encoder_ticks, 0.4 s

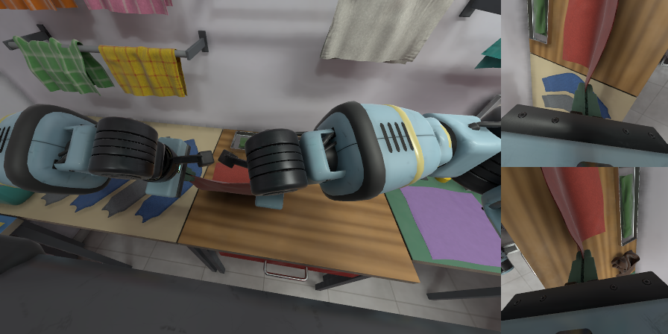R joints 119 14 -90 121 65 -98 16, 431 -5 962, 47 -2 -88, 88 -2 47, 2. L joints 106 53 -77 141 62 -95 -7, 427 200 961, 47 0 -88, -88 1 -47, 2. Torso joints 406. Base. Head 8 50. Camera 190 11 1307, 64 9 -77, 14 -99 0
3398,2206,1020,3424,2787,929,2235,2,3259,2656,1168,3652,2749,964,1971,2,406,0,0,2048,2138,2616

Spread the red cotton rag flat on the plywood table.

3343,2206,1024,3427,2843,940,2243,0,3220,2657,1155,3656,2810,962,1984,0,406,0,0,2048,2138,2615
